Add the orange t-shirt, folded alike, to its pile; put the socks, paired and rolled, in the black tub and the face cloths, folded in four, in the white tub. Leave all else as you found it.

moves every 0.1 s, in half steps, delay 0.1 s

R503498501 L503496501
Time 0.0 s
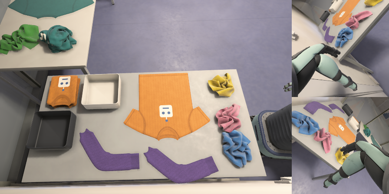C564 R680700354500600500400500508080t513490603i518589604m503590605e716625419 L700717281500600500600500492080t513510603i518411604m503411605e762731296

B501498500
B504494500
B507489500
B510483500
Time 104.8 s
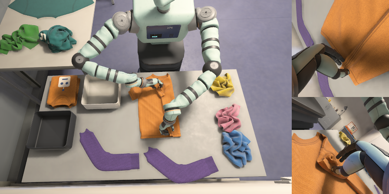C564 R511750390537593501592463514023t512521604i518557605m503558605e408693403 L527749319550583477585456527023t513478605i518443605m503443605e579689381

R478472499501504502500i500502500m500502500 L496468509501496502500t500502500
R480474498502510508500i500501500m500501500 L500468512503490505500
R481472495504514511500t501499500i500501500m500501500 L502468512504486507500i500499500
R483472494504516511500e497444499 L504468516502484508500t500501500
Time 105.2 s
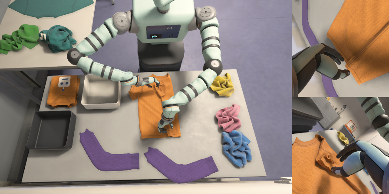C564 R506745389534594500594466509027t512520604i518559605m503559605e404685406 L526743320550585481585457531027t513480605i518441605m503441606e580685381

R483472491502516512500t500499500i500501500m500501500 L506468519503484510500t500501500m500499500
R482472489502514512500t500499500 L508468523505484509500
R482472489504514511500t500499500i500501500m500501500 L508468526505484509500t500501500i500499500
R483470487504516511500 L510470529504486507500t500501500
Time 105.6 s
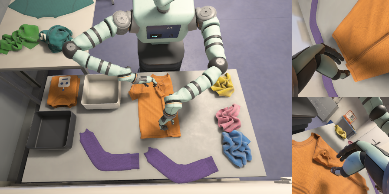C564 R501739386526597499597474497028t513519604i518560605m503560605e404674407 L527737325546588489583462540028t513481605i518440605m503440606e586681381

R482470485503516514500t500499500i500501500m500501500 L512468532504486507500m500499500
R483470482503516514500 L513468534505484509500t500501500
R483470482502516512500t500499500i500501500m500501500 L515468538505484509500t500501500i500499500
R482470480504516511500t500499500 L517468541505484509500
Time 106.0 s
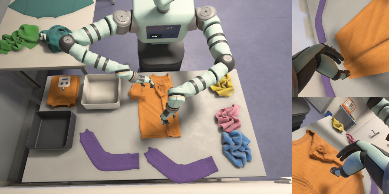C564 R496733382516599500597484484030t513518604i518561605m503561605e403666409 L529730332541591497580465548030t512482605i518439605m503439606e594677382

R483468478504514511500t500499500i500501500m500501500 L518466543505484509500t500501500i500499500m500499500
R483468475502514512500t500499500 L519466545504484507500t500501500
R482466473502516512500t500499500i500501500m500501500 L522466550504484507500t500502500i500499500m500499500
R481466471502516512500t500499500 L524466553505486509500
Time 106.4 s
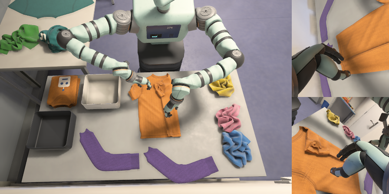C564 R492727377508600501596493473032t513517604i518562605m503562606e403661411 L532724341535593504576469557031t512483604i518438605m503438606e603671384

R483466470502516512500t500498500i500501500 L525466555507486508500i500499500m500499500
R484466468502516512500t500499500 L527466556507484508500
R484466468504516511500t500499500i500501500m500501500 L529466559505484509500i500499500
R484464468504514511500 L531464563505484509500
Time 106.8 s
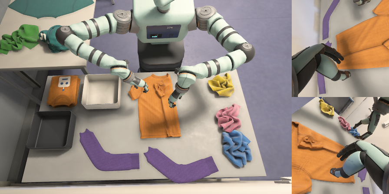C564 R488721370500600503593501463034t512516604i518563605m503562606e404658411 L537718352529595510572471564034t512484604i518437605m503438606e610667388

R483464466502514512500t500499500i500501500 L533464566507484508500t500501500m500499500
R484464463502516512500 L536464567506486506500
R483462462502516512500t500499500m500501500e523474487 L538462570504486507500t500502500i500499500
R482462460502516512500e524474486 L541462571505484509500
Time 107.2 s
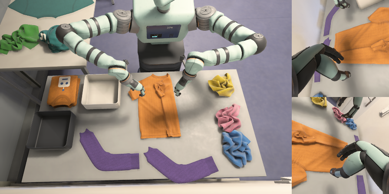C564 R483713361491599507586512451035t512516604i518564605m503563606e408652409 L545710368521596516565474572035t512484604i518437605m503437606e624659398

R488470470501512511500e518484487 L533472557506488506500
R495484487 L516484528
hold
R498500501500500500500
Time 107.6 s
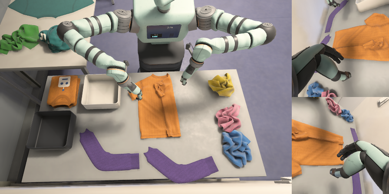C564 R481708356486599509582517445036t512515604i518564605m503564606e410650408 L550705377516597520561474575037t512486604i518436605m503436606e630656404

hold
R502496503
hold
hold
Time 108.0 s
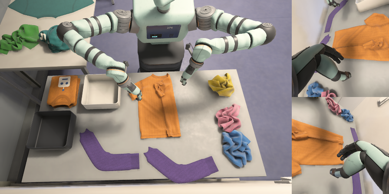C564 R481708356486598510582517445036t512515604i518564605m503564606e410650408 L550705377517597520561474575037t512486604i518436605m503436606e629656404

hold
R499496503 L479510512498506504500
L461520520497514506500
L455524521497518506500
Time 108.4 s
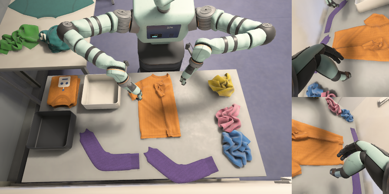C564 R481708356486598510582517445036t512515604i518564605m503564606e410650408 L547707379515597519564476573037t512486604i518436605m503436606e628657401

L456526523495518507500
L457526522495518507500
L461526520495518507500
L465528520495516507500
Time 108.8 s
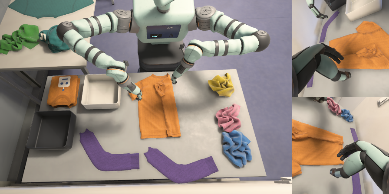C564 R481708356486598510582517445036t512515604i518564605m503564606e410649408 L537713383513598514574481564037t512486604i518436605m503436606e623663396

L467530519495516507500
L467530519497518506500
L469530518497518506500
L472530516495518507500
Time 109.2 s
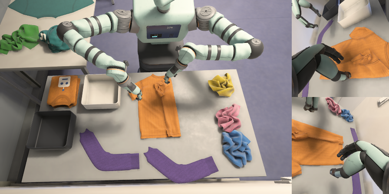C564 R481708356486598510582517445036t512515604i518564605m503564606e410649408 L530720386510599509583487554037t512486604i518436605m503436606e618670392

L476530514495518507500
L478532515495516507500
L480532514495516507500
L482532513495518507500
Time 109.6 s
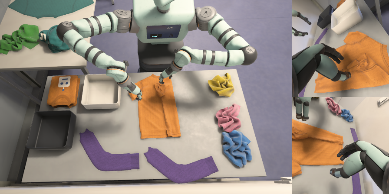C564 R481708356486598510582517445036t512515604i518564605m503564606e410649408 L524727389506600505589492545037t512486604i518436605m503436606e616677390

L484534512494518506500
L485534511497518506500
L490534510497516506500
L492538509498510504500
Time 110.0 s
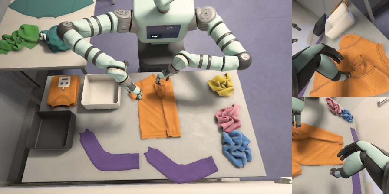C564 R481708356486599510582517445036t512515604i518564605m503564606e410650408 L520736391501600501595499531037t512486604i518436605m503436606e615689390

L492540509
L492542507
L494542506
L497536506
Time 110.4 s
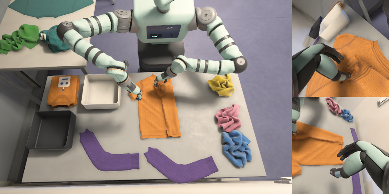C564 R481708356486599510582517445036t512515604i518564605m503564606e410650408 L518744392500600500596500528037t512486604i518436605m503436606e614695390

L499530505
L498524504
L499518503
L501510502
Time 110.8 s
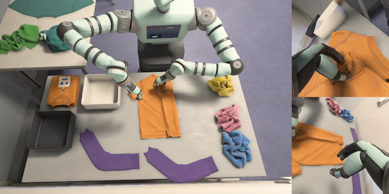C564 R481708356486598510582517445036t512515604i518564605m503564606e410650408 L517753393500600501596500528037t512486604i518436605m503436606e613702392

L501506502
L501502502
hold
L501498502
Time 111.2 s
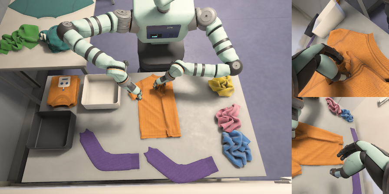C564 R481708356486598510582517445036t512515604i518564605m503564606e410650408 L518754393500600500596500528037t512486604i518436605m503436606e613703392

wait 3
Lt501498500i500501500m500501500
Lt501492499i500505499m500503499
Lt501486498i500509499m500505499
Lt501483496i500511498m500507498
Lt501486497i500509499m500506499
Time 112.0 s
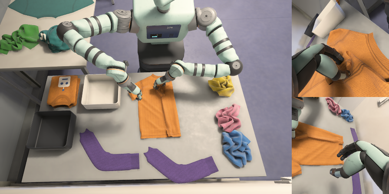C564 R481708356486598510582517445036t512515604i518564605m503564606e410650408 L518754393500600500596500528023t513477603i518442605m503440605e613703392

Lt501490498i500507499m500506499
Lt500494499i500505499m500505499
Lt500495499i500505499m500505499
Lt500496499i500505499m500505500
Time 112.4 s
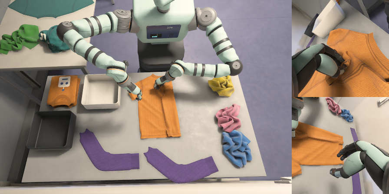C564 R481708356486598510582517445036t512515604i518564605m503564606e410650408 L518754393500600500596500528004t514465601i518450603m503447604e613703392

Lt500495499
Li499505499m500504500
Lt500494498i499506498
Lt501493498m501504499
Li500507498
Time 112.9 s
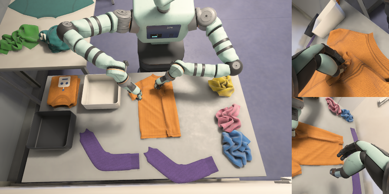C564 R481708356486598510582517445036t512515604i518564605m503564606e410650408 L518754393500600500596500528001t514465602i517451604m504451604e613703392

hold
Lt501492497m500504499
Li500508498
Lt500491497
Li499508497m500504498
Lt500490496i499508497m500505498
hold
L501492502
L504480502
L504470502
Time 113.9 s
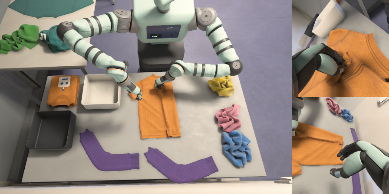C564 R481708356486598510582517445036t512515604i518564605m503564606e410650408 L518753393500600500596500528000t514465603i518452605m503453604e613702392

L505468501
L508470502
L509472504t501489496
L510472501
